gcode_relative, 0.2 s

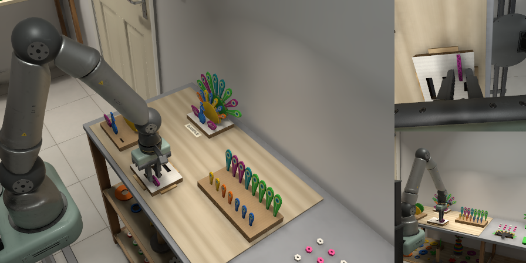R 381 -87 62, 0 0 -100, -100 1 0, 18. Camera 12 -855 971, 43 62 -65, 82 -58 0

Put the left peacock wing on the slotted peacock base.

G91 G1 X0.3 Y6.5 Z19.4
